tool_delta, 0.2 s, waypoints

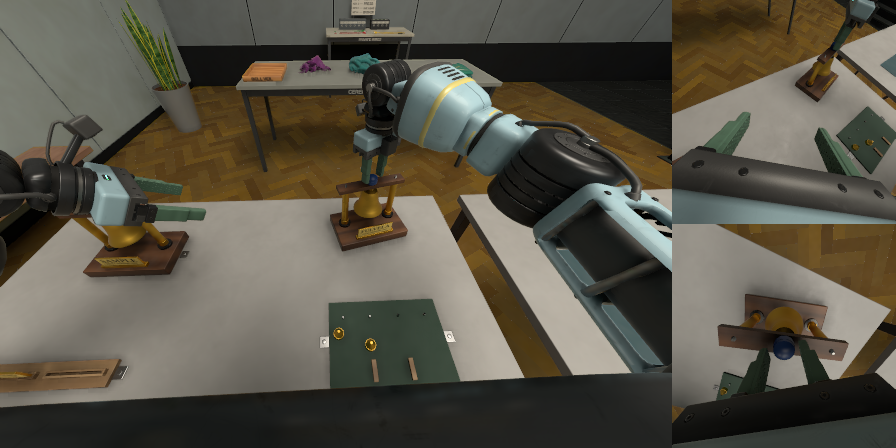R 96 345 486, 0 100 0, 79 0 61, 41. L -278 277 309, 53 64 55, 73 -1 -69, 90. Base. Camera 1364, 0 74 67, 100 0 0

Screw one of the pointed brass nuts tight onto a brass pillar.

R488483478500500488500 L500500500 B500500500
